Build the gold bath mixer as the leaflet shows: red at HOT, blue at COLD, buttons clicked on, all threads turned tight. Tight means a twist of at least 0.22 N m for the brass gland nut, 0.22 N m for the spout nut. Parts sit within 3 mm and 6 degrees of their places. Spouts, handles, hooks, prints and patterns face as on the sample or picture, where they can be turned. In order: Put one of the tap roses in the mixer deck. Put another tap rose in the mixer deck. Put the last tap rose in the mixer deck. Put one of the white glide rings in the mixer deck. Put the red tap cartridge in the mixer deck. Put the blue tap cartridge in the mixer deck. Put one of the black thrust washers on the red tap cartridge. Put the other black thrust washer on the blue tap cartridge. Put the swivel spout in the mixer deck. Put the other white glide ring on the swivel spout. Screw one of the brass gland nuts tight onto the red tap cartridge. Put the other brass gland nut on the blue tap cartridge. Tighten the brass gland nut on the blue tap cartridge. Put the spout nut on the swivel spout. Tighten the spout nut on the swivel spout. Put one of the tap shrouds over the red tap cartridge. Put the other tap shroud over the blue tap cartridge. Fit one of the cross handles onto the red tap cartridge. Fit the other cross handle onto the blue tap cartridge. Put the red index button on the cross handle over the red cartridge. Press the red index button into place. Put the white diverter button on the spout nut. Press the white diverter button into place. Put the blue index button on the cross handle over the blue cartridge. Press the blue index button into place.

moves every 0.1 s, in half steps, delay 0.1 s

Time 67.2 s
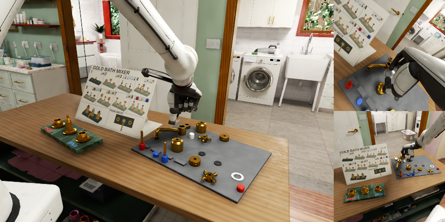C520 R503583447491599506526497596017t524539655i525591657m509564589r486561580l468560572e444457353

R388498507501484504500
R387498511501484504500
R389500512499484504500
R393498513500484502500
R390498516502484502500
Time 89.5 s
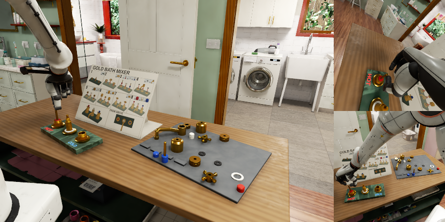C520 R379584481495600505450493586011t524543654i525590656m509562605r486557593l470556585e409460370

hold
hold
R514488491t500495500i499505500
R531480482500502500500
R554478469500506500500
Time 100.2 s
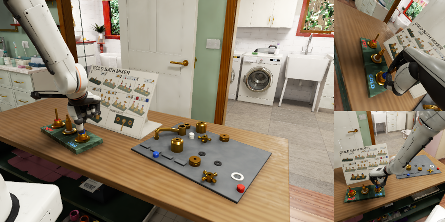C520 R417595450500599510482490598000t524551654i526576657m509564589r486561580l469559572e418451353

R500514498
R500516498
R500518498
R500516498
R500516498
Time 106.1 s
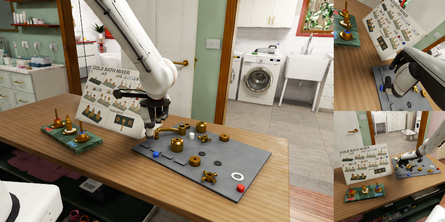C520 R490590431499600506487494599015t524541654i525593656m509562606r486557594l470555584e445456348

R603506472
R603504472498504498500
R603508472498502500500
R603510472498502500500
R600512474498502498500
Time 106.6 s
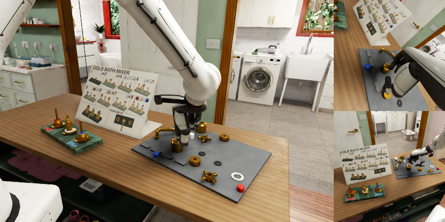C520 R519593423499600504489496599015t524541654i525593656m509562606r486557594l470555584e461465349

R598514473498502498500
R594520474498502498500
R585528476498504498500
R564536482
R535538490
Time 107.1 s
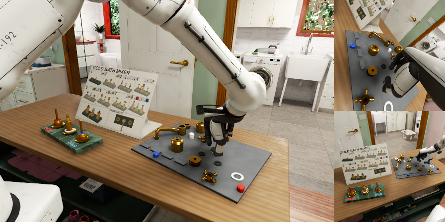C520 R545599416499600503491497600015t524541654i525593656m509562606r486557594l470555584e476479349

R513524497
hold
hold
R496498499
hold
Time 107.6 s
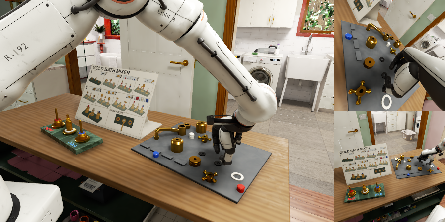C520 R548604415500600503491497600015t524541654i525593656m509562606r486557594l470555584e478481349

hold
hold
R496496499
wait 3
R498500502
R497504503
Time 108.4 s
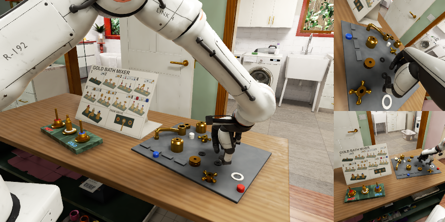C520 R548604415500600503491497600015t524541654i525593656m509562606r486557594l470555584e478481349

R497508503
R498510500
R498508500
R498508498
R498508500
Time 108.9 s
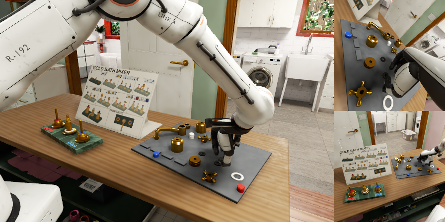C520 R548606416500600503491497600015t524541654i525593656m509562606r486557594l470555584e479482350

R498510498
R498508500
R498508500
R498508500
R498508498
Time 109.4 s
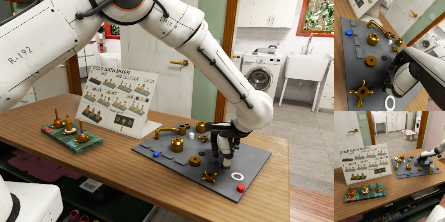C520 R548609416500600503491497600015t524541654i525593656m509562606r486557594l470555584e480484350

R498508498
R498508500
R498508500
hold
R498498500t500499501
Ri499501501
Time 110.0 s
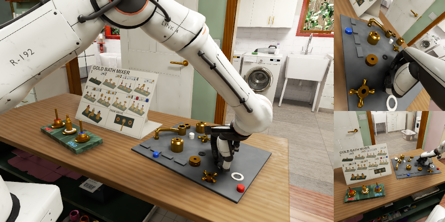C520 R548611416500600503491497600016t524540654i525593656m509562606r486557594l470555584e480485350

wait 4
R498500498t500503500i500497500
Rt500505500i500495500
hold
Rt500503500i500495500
Ri500495500
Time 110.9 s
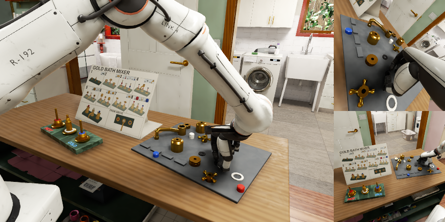C520 R548611416500600503491497600009t524545654i525589656m509562606r486557594l470555584e480485350

Rt500502500
Rt500503500i500495500
Rt500501499i500498499m500500499r500500499
Rt501504497i501495497m500499495r500500496l500501497
Rt501507496i502492496l501500496
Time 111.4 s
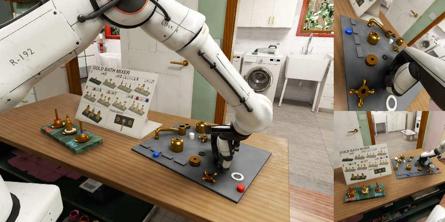C520 R548611416500600503491497600007t524546655i525585656m509562605r486557593l470555584e480485350

Rm500500495r500500496l501501496
R498500500t500509497i501491497m500500495r500500496l501501496
Rm500500496r500500496
Rm500500496r500501496l500501497
Rm500500496r500501496l500501497
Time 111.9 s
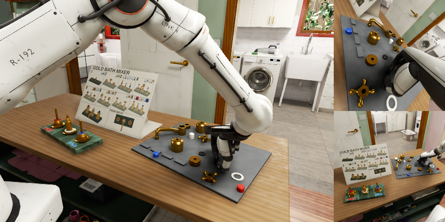C520 R548611416500600503491497600006t525545654i525585656m509562596r486557586l470557578e480485350

R498498500m500500496r500501496l500501497
R498492500m500501496r499501496l500501497
R496478499
R494460501t500506498i501494497m500502497r499502498l500501498
R478444507500498500500t500504499i501496498
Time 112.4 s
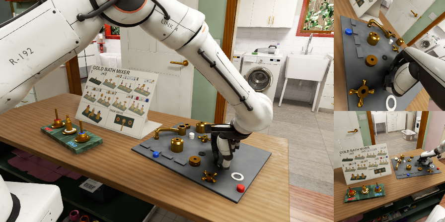C520 R547608416500600503491497600007t524546655i525585657m509563590r486558581l469559573e479482350

R460436515m500501500r500502499
R435440522500496500500t501504498
R417450530t501505497i501495497
R408464534498494502500t501506497i501494497
R403474538500492502500t500507497i501493497m500500499r499501500
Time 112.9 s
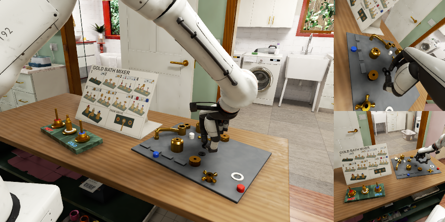C520 R532594422500600503489497599007t524546654i526585656m509564590r486560580l469559572e465468350

R401482537500492502500t501508497i501493496
R399486537500494502500t501509497i501492496
R401490537500494502500r500501499
R401492537502492502500
R401492537502490500500t501509496
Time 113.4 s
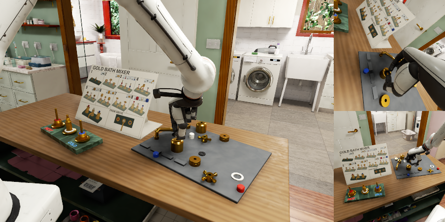C520 R505590432500600502482498598007t524546655i525585656m509564589r485561579l469559572e451460352

R402492535500492500500
R401492537500492502500
R401492537502492502500
R402492535502490502500
R402490535502490502500
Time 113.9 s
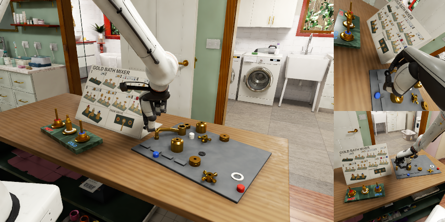C520 R478588443500600502474498597007t524546655i525585656m509564589r486561579l469559572e439456353

R403492538502492500500
R401492537502492500500
R402492535502492502500t501508497
R404490536502490502500t501509496
R401492537502490502500t501508497i501493497
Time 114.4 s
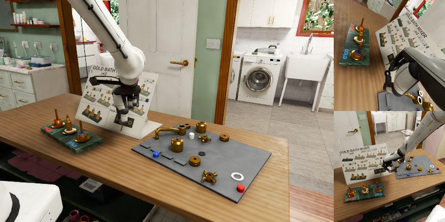C520 R451586453500600502466498594007t524546655i525585656m509564589r486561579l469559572e429454355

R401492537502492502500t501509496i501492496
R401492537502492500500
R401490537502492500500
R404490536502492502500
R404490536502492502500
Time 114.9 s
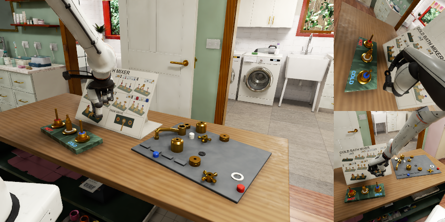C520 R424585463500600502459498591007t524546655i525585656m509564589r486561579l469559572e421454359

R404492536502492502500
R403492538502494500500
R404490536502494500500
R406490536502494502500
R408490536502494502500
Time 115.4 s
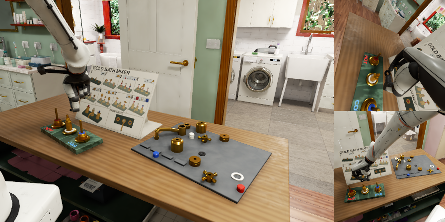C520 R397583473500600501453499588007t524546655i525585656m509564589r486561579l469559572e413456365

R415492532502494502500
R431494525
R451498518
R477500509
Rt501508497i501493497
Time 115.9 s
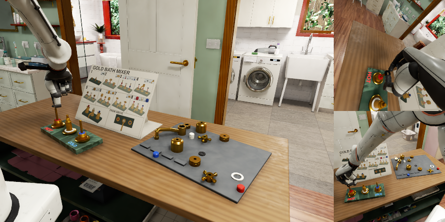C520 R378583481499600501450499587007t524546655i525585656m509564589r486561579l469559572e408459370

R502498498t501507497i501494497
Rt501504498i501497498
hold
Rm500500501r500500501l500500501
R504498499
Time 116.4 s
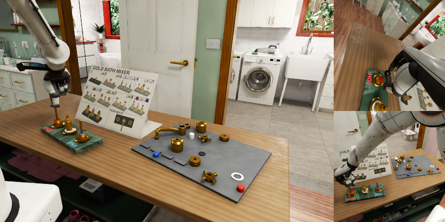C520 R378583481499600502450498587007t525546655i526585656m509564589r486561580l469559572e408459370

R507498497
hold
hold
hold
R502500498500498498500
R504504499502498498500
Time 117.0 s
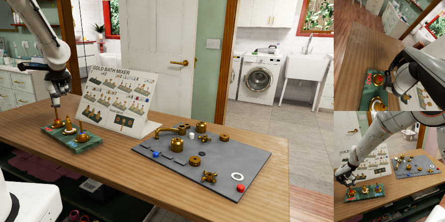C520 R378583481499600502450498587007t525546655i526585656m509564590r486561580l468559573e408459370

R506506499502500498500
R506506499
R502506498
R500506498
R500504498502500498500
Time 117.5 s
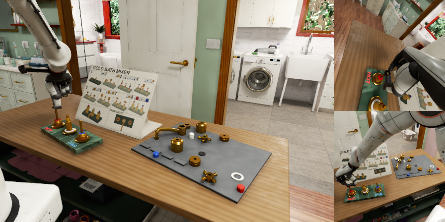C520 R379585481500600503450498586007t525546655i526585656m509564590r486561580l468559573e408460371

hold
R500500498500500500500
R500502498
R502504498
R502504498
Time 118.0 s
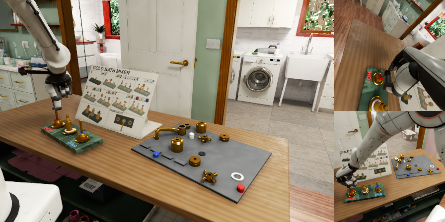C520 R379586481500600503449497586007t525546655i526585656m509564590r486561580l468559573e408460371

R502506498
R500508498
R500510498
R500510498
R500508498
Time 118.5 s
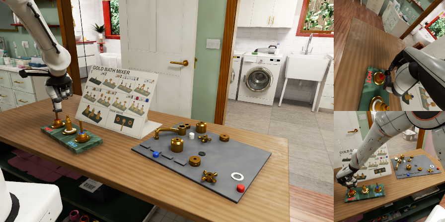C520 R379589481500600503450498586007t525546655i526585656m509564590r486561580l468559573e408461373

R503508497
R503508497
R502510498
R500508498
R500508498
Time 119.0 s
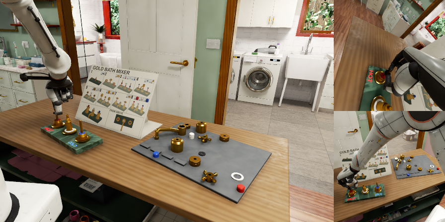C520 R379592481500600503450498586007t525546654i526585656m509564590r486561580l468559573e407462374

R500510498
R500510498
R502508498
R502508498
R502508498
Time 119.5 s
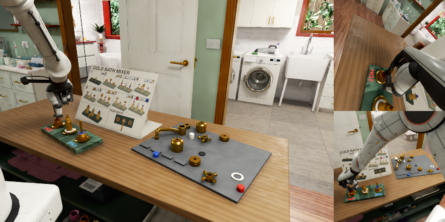C520 R379595481500600503449498586007t525546654i526585656m509564590r486561580l468559573e407463376

R500508498
R500508498
R500510498
R502510498500500498500
R502508498
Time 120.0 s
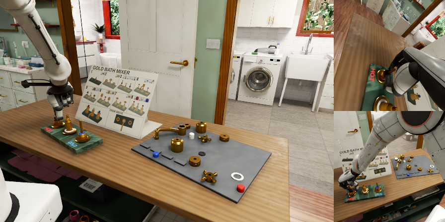C520 R379598481501600503449498586007t525546654i526585656m509564590r486561580l468559573e407465377

R500508498
hold
Ri500495499
Ri500496499l501500500
Ri500495499
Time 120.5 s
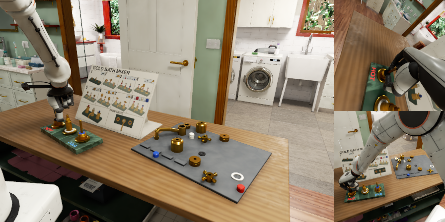C520 R379599481501600503450498586007t525546654i525585656m509564590r486561580l468559573e407465378

Ri501496499
Rt500502499i500499499
R501498496t500499500i500501500l499500500
Ri500502500
R500496498t500497500i500502500
R500494498t500497500i499503500l501500500
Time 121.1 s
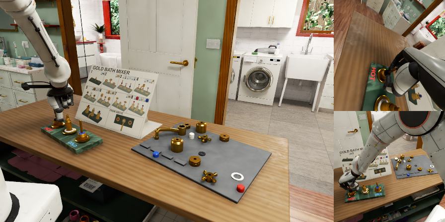C520 R379599481501600503450498586009t525545654i525586656m509564590r486561580l468559573e407465378

R502490498t500495500i499506500m500499503r500499502l501500502
R502478498t500495500i499507500m500499508r500501505l502497506
R502466498m500500508r500497508l501498504
R500454498m500500508r500499505l502497505
R500450498m500499507r500496506l501498504
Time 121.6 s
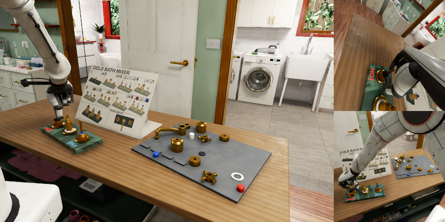C520 R379594481501600503450498586018t524539654i524594656m509563598r486559587l469557578e407462374

R500450498m500499506r500498505l501498504
R501458496t500501500r500499504l500500503
R502476498r500500502l500500502
Rl500501502
hold
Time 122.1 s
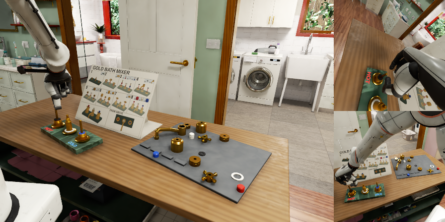C520 R379584481501600503450498586018t525539654i524594656m509562605r486557593l469555583e408459370

R501498496
R503498497t500501500i500499500
R516498491t500502500i501498500
R534500487500502500500t500501500i500499500
R555500482t500502499i500498499
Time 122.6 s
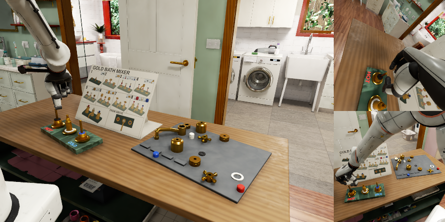C520 R382584480501600503450498586016t525540654i525593656m509562605r486557593l469556584e409459369

R573504476500502502500t499500500i499500500
R589504471500504502500
R598506467500504500500t500499501
R601506463500504500500
R600506465498504500500
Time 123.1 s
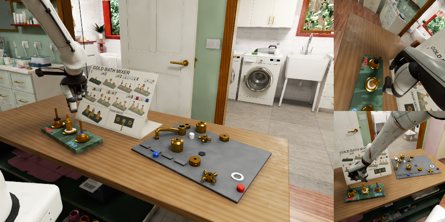C520 R404586473500600504452497588016t524541655i524593656m509562605r486557593l469556584e417456364

R602506466498506500500
R600506465498506500500
R598506465498506498500
R600506465498504498500
R598506465498504500500
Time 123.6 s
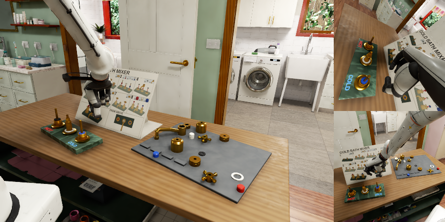C520 R431587465500600504457497590016t524540655i524593656m509562605r486557593l469556584e426456361

R600506465498506500500
R598506467498506500500
R598506465498506500500
R600506465498506498500
R598504467498506498500
